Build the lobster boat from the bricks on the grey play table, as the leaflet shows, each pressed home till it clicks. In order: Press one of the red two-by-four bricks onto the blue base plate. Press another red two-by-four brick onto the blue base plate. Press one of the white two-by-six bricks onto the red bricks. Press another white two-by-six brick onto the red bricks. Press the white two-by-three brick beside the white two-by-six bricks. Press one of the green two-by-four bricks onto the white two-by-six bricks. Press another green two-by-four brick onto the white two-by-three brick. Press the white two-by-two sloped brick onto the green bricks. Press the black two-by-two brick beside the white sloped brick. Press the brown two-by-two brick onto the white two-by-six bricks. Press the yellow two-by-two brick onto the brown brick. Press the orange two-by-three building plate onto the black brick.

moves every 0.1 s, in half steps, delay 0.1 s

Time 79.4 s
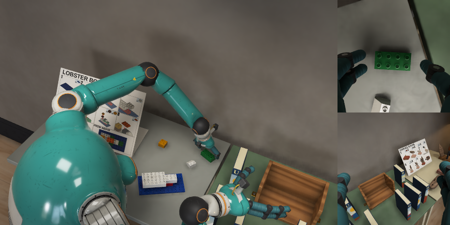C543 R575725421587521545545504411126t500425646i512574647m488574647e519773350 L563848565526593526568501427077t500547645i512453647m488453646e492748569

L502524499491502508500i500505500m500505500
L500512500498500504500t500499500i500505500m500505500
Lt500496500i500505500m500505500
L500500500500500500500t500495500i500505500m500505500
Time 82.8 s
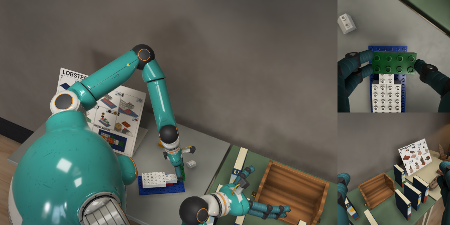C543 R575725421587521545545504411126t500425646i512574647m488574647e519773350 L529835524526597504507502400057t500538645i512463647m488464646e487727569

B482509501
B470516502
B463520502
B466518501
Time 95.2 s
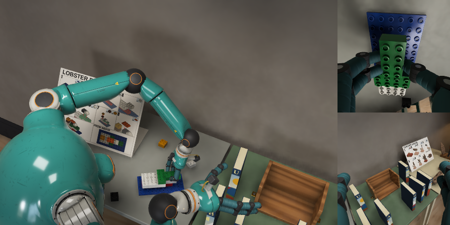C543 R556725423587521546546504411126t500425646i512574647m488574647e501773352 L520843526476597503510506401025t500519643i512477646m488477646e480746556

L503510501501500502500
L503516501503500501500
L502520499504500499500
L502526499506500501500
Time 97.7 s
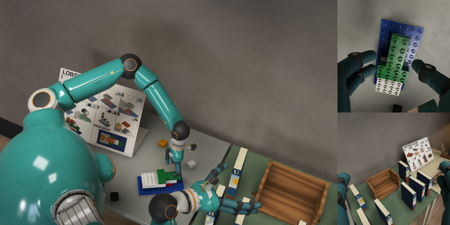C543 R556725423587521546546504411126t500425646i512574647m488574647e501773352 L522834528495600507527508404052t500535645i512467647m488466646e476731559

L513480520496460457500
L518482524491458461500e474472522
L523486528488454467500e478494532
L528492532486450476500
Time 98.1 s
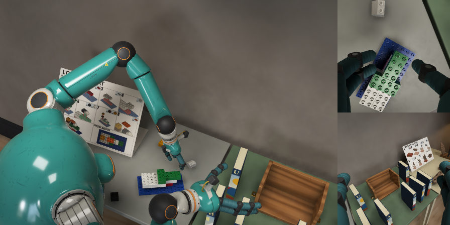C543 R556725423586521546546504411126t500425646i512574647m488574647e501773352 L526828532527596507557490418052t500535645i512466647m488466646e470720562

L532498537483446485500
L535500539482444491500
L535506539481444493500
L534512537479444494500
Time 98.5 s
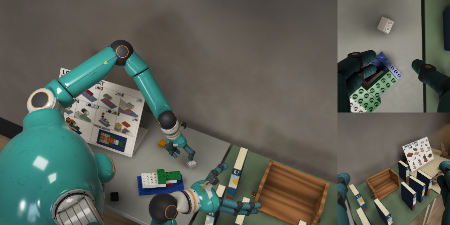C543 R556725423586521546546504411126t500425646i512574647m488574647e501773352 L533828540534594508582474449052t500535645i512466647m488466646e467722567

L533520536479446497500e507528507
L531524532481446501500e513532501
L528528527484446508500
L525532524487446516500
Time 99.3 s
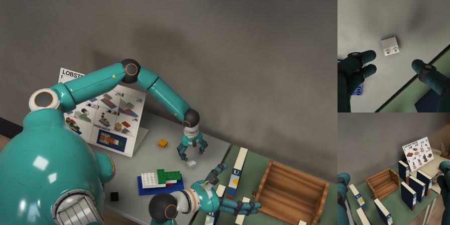C543 R556725423587521545546504411126t500425646i512574647m488574647e501773352 L544840552511599509595487530052t500536645i512466647m488466646e475742565

L507528503501468519500
L504518502502478513500
L502508503502488506500
hold
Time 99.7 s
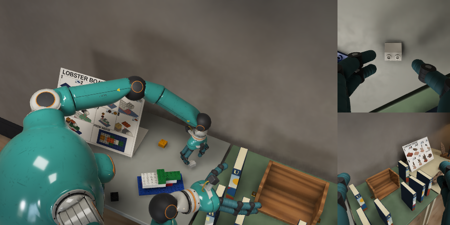C543 R556725423587521545546504411126t500425646i512574647m488574647e501773352 L545845553496599509587499549052t500536645i512466647m488466646e480754556

L501500502
hold
L501502502
L499506503493500497500
L498510504484500494500
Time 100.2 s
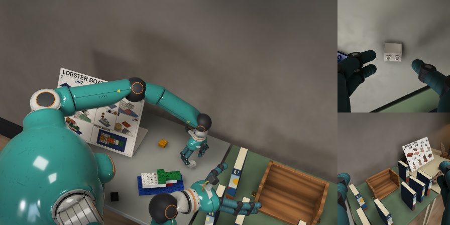C543 R556725423586521546546504411126t500425646i512574647m488574647e501773352 L545845553495599509586500550052t500536645i512466647m488466646e481755555

L497514509476498489500
L497520509470498487500t500496500i500504500m500504500
L498526508467498486500t500495500i500505500m500505500
L497532507470500487500i500505500
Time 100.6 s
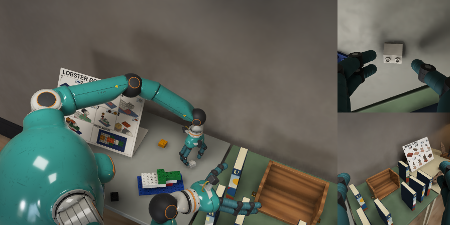C543 R556725423586521546546504411126t500425646i512574647m488574647e501773352 L544849554502600493586502551051t500535645i512467647m488467646e477757564

L499528506478500488500t500495500i500505500m500505500
L499520503486500493500t500496500i500505500m500505500
L500510500t500496500i500505500
Lt500496500i500505500m500504500
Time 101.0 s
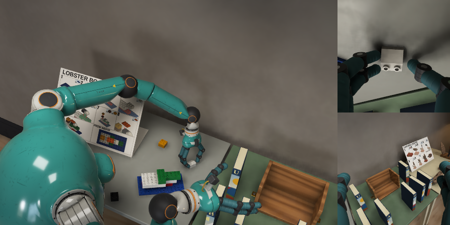C543 R556725423586521546546504411126t500425646i512574647m488574647e501773352 L544854554509597476586504550038t500528645i512474647m488474646e472764570

Lt500496500i500505500m500504500
Lt500496500i500505500m500504500
Lt500496500i500505500m500504500
Lt500501500i500501500m500501500
Lt500488497i500509497m500509498
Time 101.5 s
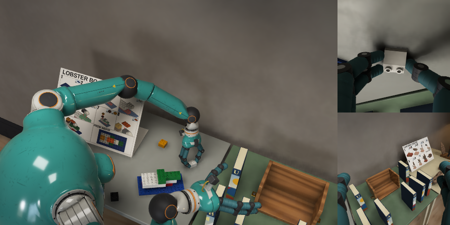C543 R556725423586521546546504411126t500425646i512574647m488574647e501773352 L544855554509597476586504550030t500525646i512479647m488478647e472765570

Lt500476490i500519493m500518494
L501498502t500467483i500526488m500525489
L500492500i500525489
L500482500t500468484i500527488m500526489
L499470498504504495500
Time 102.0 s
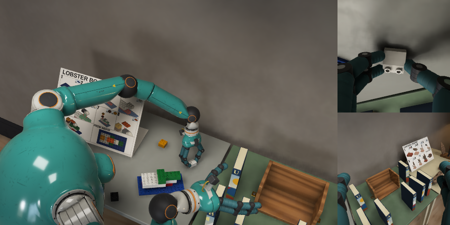C543 R556725423586521546546504411126t500425646i512574647m488574647e501773352 L544854554509597476586504550025t500522644i512480646m488479646e472764570

L498462497511512491500
L495456496518522483500
L494454494523530477500
L492456491527534475500
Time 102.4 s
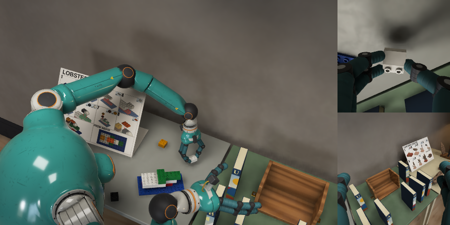C543 R556725423586521546546504411126t500425646i512574647m488574647e501773352 L544845554516597484591491540025t500522644i512480646m488479646e470755574

L489458491528536474500e489420502
L487458487529540476500e489418495
L483456485529542478500e489426491
L480458480527544482500
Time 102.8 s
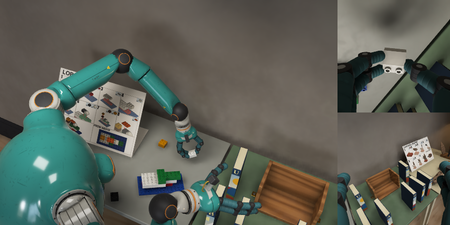C543 R556725423586521546546504411126t500425646i512574647m488574647e501773352 L542836552532595497594468508025t500522644i512480646m488479646e467738575

L477456477524546489500
L472462473523548495500
L470464469523550499500
L467470464523552502500
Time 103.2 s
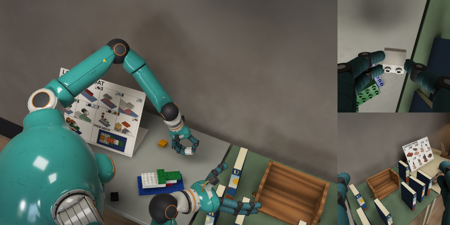C543 R556725423586521546546504411126t500425646i512574647m488574647e501773352 L537827547540592501588463469025t500522644i512480646m488479646e464726574

L465476461521552503500e493464486
L465484461521552506500e498470482
L465492461518550509500e501474480
L466500463515548516500
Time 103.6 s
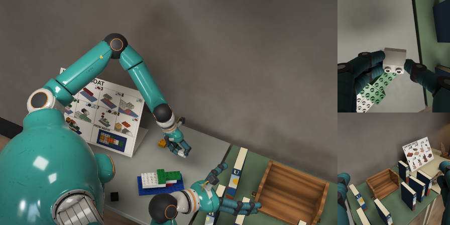C543 R556725423586521546546504411126t500425646i512574647m488574647e501773352 L529822539538593501569473433025t500522644i512480646m488479646e462718571

L470504465512544526500
L476510468508542533500
L480516473505540540500
L483522478503538544500
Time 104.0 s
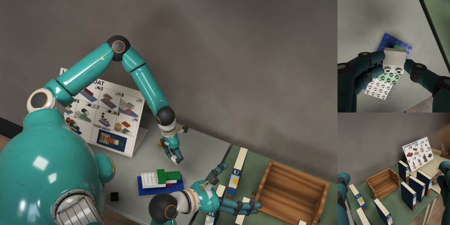C543 R556725423586521545546504411126t500425646i512574647m488574647e501773352 L523824531519598500548491413025t500522644i512480646m488479646e465718568

L487524480501536545500
L492526484499532542500
L495524489497528538500
L498520494495522529500
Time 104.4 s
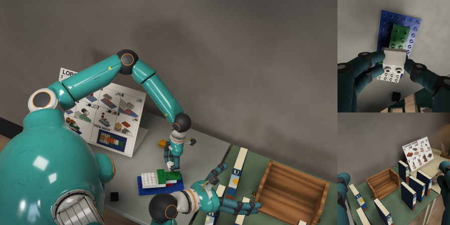C543 R556725423587521545546504411126t500425646i512574647m488574647e501773352 L519829528486599499525503403025t500522644i512480646m488479646e473730564

L499514496498514518500
L499506498499508510500
hold
hold
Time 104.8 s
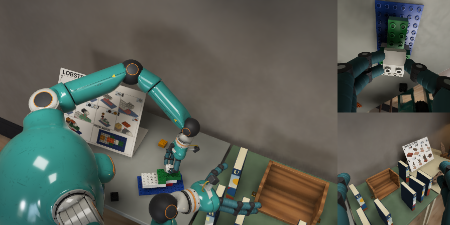C543 R556725423587521545546504411126t500425646i512574647m488574647e501773352 L518831527474596499515504401025t500522644i512480646m488479646e477738560

hold
L499512498502498499500
L499522498503498498500t500470485
L497526499
L498524501
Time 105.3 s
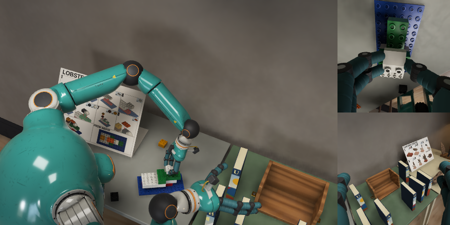C543 R556725423586521546546504411126t500425646i512574647m488574647e501773352 L518833527474597500516504401025t500522644i512480646m488479646e478739559

L500520500
L500514500
L500508500
L500508500
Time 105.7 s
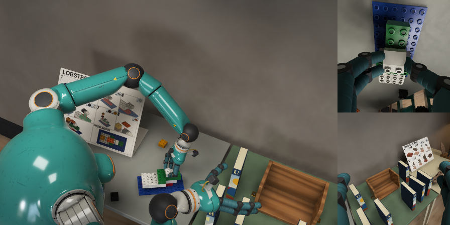C543 R556725423586521546546504411126t500425646i512574647m488574647e501773352 L518838527474597501516505401025t500522644i512480646m488479646e478742559

L500512500503500501500
L499516498506500501500
L499520498506500501500
L500520500506500501500
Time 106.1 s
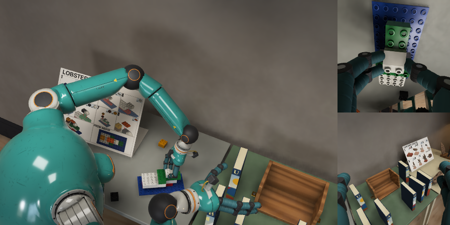C543 R556725423587521546546504411126t500425646i512574647m488574647e501773352 L518839526474597503516507402025t500522644i512480646m488479646e479743558

L500520500
hold
hold
hold
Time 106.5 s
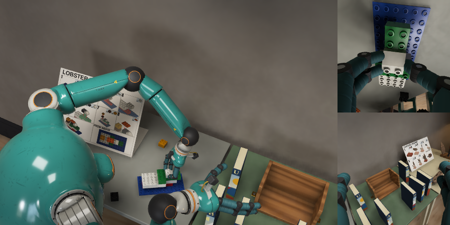C543 R556725423586521546546504411126t500425646i512574647m488574647e501773352 L518839526474596505516509402025t500521644i512479646m488478646e480743556

L498508501t500477490i500521492m500520493
L497500499502500499500t500492497i500507498m500507498
L497500499t500501500i500499500m500499500
Lt500502500i500498500m500498500
Lt500503500i500497500m500497500
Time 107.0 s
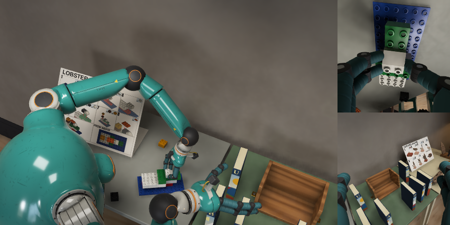C543 R556725423586521546546504411126t500425646i512574647m488574647e501773352 L518839526474596506516510402028t500522644i512478647m488477646e480742556

L500500500t500503500i500497500m500497500
Lt500507501i500494500m500495500
Lt500505501
hold
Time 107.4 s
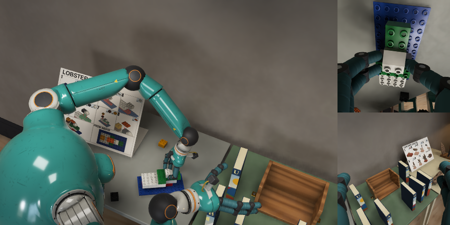C543 R556725423587521546546504411126t500425646i512574647m488574647e501773352 L518839526474596506516510402036t500526644i512474647m488473647e479742556

hold
L500492500t500501501
L499484498499500498500t500505501i500496500m500496500
L492474498499500491500t500505500i500495500m500495500
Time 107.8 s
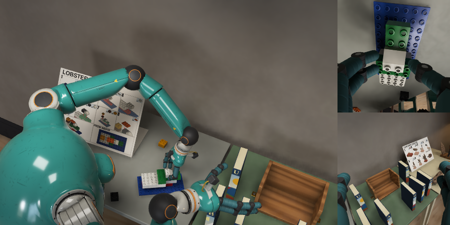C543 R556725423587521546546504411126t500425646i512574647m488574647e501773352 L518838526474596506516510402042t500530645i512471647m488471647e479742556

L481468496498500482500t500504500m500496500e478444522
L467468493497500471500
L451474487497500459500
L437484482495502456500
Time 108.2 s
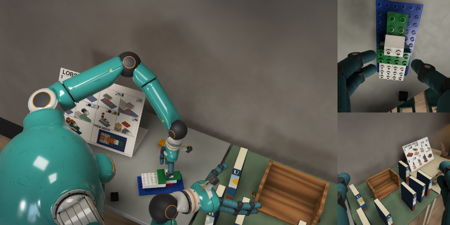C543 R556725423586521546546504411126t500425646i512574647m488574647e501773352 L513831525492600504517506402051t500534645i512466647m488466647e474731561

L427490477494502458500
L412496469495502470500
L403500466496502479500
L400508465
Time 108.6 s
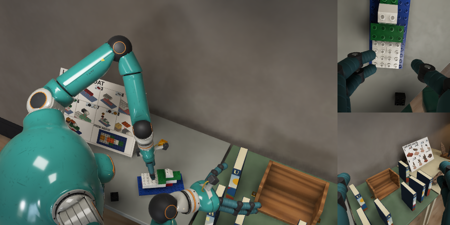C543 R556725423586521546546504411126t500425646i512574647m488574647e501773352 L497829519519598500515497401051t500535646i512466647m488466647e466715563

L402516464
L406528467502502506500e529540490
L410538469502502513500e537546476
L422544470502502518500e539552472
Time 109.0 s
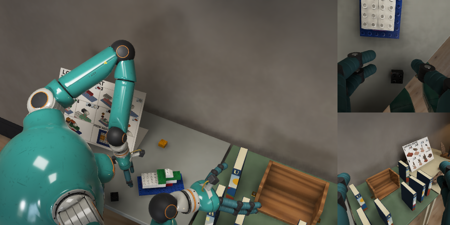C543 R556725423586521546546504411126t500425646i512574647m488574647e501773352 L476834512519598500514497401051t500535646i512466647m488466647e469720563

L436548475502502521500e536554471
L453542483499500517500e528546477
L473530492499500510500e517532486
L488516496e507516493
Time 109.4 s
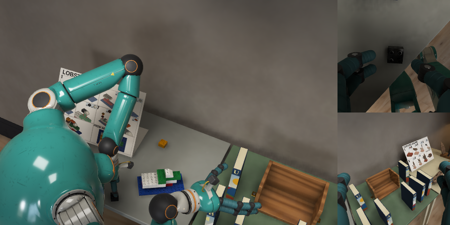C543 R556725423586521546546504411126t500425646i512574647m488574647e501773352 L464843507507600500514499401051t500535646i512466647m488466647e476731557

L496506498501500502500e503506498
hold
hold
L502510499501502502500
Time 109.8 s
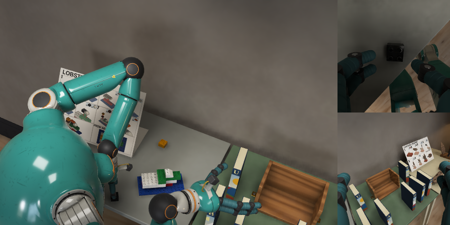C543 R556725423586521546546504411126t500425646i512574647m488574647e501773352 L463844507506600501514500401051t500535646i512466647m488466647e478733556

L501522494503502501500t500496500i500504500m500504500
L500536493506502501500t500495500i500505500m500505500
L501540494506502501500t500495500i500505500m500505500
L501534497504500502500t500495500i500505500m500505500
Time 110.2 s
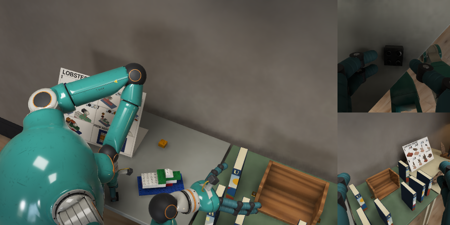C543 R556725423586521546546504411126t500425646i512574647m488574647e501773352 L463849506505600503513502401046t500532646i512469647m488469647e480738554

L502520499t500495500i500505500m500505500
L500510500t500495500i500505500m500505500
Lt500495500i500505500m500505500
Lt500495500i500505500m500505500
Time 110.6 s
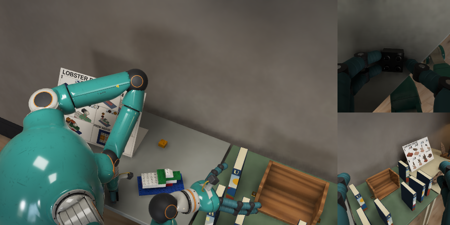C543 R556725423586521546546504411126t500425646i512574647m488574647e501773352 L463854506504600505513504401033t500525646i512475647m488475647e481743552

Lt500495500i500505500m500505500
Lt500499500i500501500m500501500
Lt500487495i500510497m500509497
Lt500475489i500519493m500519493
Lt500467482i500526489m500526489
L500498500t500469483
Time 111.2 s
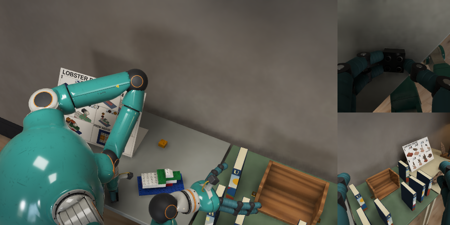C543 R556725423586521546546504411126t500425646i512574647m488574647e501773352 L463854506504600505512504401026t500521645i512478647m488478646e481743552

L500492500t500469484i500527489m500526489e500488493
L503484501
L507470503
L514454507
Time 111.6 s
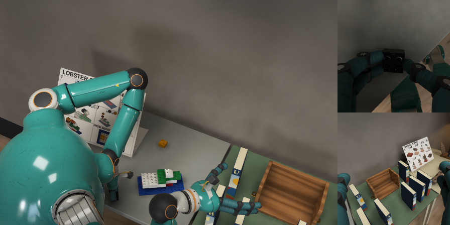C543 R556725423586521546546504411126t500425646i512574647m488574647e501773352 L463852506504600505512504401025t500520644i512478646m488478646e481740551

L532444515
L548442521e469416511
L565446526
L576452531500502500500
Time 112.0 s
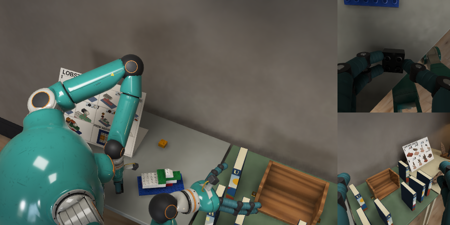C543 R556725423586521546546504411126t500425646i512574647m488574647e501773352 L469841509504600505512504401025t500520644i512478646m488478646e476726554

L584462536
L588472538
L590482538
L589488537e493508519
